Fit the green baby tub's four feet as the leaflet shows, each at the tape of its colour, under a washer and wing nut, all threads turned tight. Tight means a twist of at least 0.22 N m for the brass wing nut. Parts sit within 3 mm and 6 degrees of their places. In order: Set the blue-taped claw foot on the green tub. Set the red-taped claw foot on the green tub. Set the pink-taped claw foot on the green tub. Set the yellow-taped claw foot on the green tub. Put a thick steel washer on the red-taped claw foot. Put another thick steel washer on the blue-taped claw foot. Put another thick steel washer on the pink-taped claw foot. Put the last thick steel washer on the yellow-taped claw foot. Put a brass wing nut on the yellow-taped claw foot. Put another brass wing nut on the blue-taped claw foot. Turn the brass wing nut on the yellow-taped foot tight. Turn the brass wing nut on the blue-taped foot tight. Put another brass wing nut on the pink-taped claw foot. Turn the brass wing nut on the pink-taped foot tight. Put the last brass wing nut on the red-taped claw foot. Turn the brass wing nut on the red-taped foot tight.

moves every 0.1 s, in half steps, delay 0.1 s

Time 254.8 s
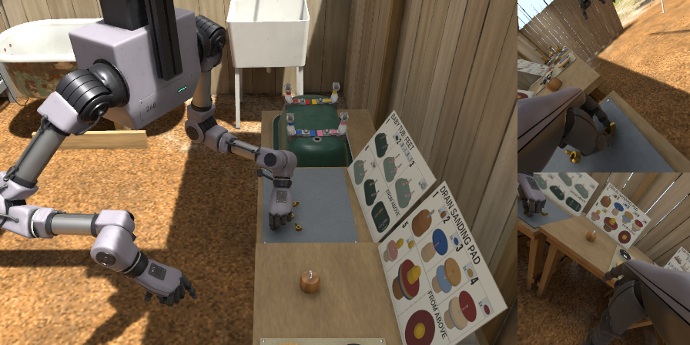C538 R438739429500600500600500495071t515488623i526605625m505544574r489540566l473538559e337686457 L507777533500600500515500599001t514465624i521441625m505456569r489460561l473462555e444714593

L500496500
L500480500t504485495m500500497r500499497l500499498
L500460500
L500436500
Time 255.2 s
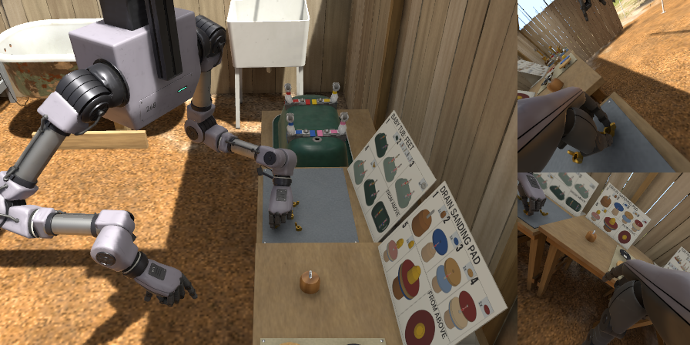C538 R438739429500600500600500495071t515488623i526605625m505544574r489540566l473538559e337686457 L507774533500600500515500599001t514465624i521441625m505456565r488459557l473462553e443714593

L508420504500494500500m500499498r500499499l500499499
L527420515500476500500
L548432527501458502500
L562454537501444502500r500499500l500499499
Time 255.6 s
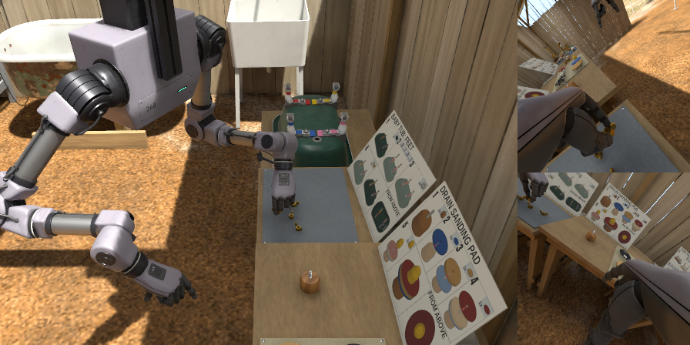C538 R438739429500600500600500495071t515488623i526605625m505544574r489540566l473538559e337686457 L510759535500600500504500600002t514465624i521441625m505455563r488458556l472461552e443714596

L570472542500436500500
L570482542499434498500
L573484542499432498500
L576484543502430499500
